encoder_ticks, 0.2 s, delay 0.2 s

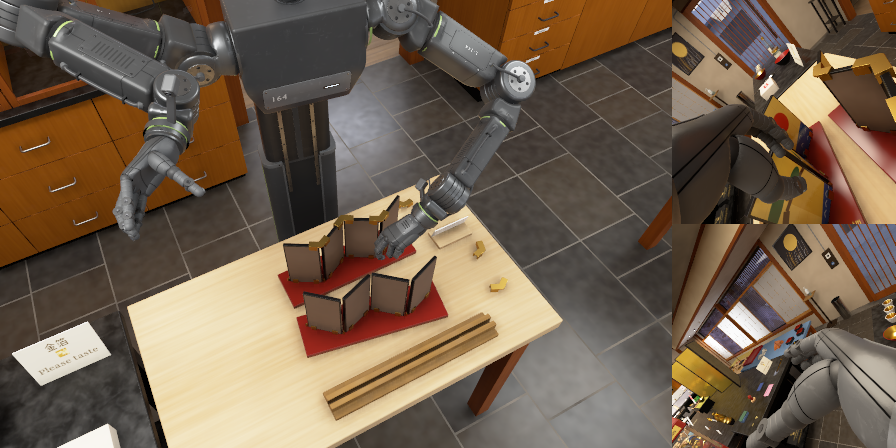R joints -10 127 22 134 -146 70 15, 529 -298 1468, 96 27 -12, 26 -96 -6, 81, tips 13 -10 103, 18 89 104, 3 90 105, -11 90 102, -24 88 86. L joints 41 54 -74 108 90 -36 -49, 396 97 981, 3 -19 -98, -13 97 -20, 30, tips 13 -18 105, 20 -61 105, 6 -60 106, -8 -34 56, -18 -33 50. Torso joints 914. Base. Camera 1019 -194 2011, -58 15 -80, 30 95 -4
1934,3490,2304,3577,392,2845,2220,81,13,-10,103,18,89,104,3,90,105,-11,90,102,-24,88,86,2510,2659,1205,3280,3075,1641,1493,30,13,-18,105,20,-61,105,6,-60,106,-8,-34,56,-18,-33,50,914,0,0,2048

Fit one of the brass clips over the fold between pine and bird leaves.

1934,3490,2304,3576,393,2845,2220,81,13,-10,103,18,89,104,3,90,105,-11,90,102,-24,88,86,2488,2688,1232,3112,3263,1411,951,30,13,-18,105,20,-61,105,6,-60,105,-8,-34,55,-17,-33,49,914,0,0,2048
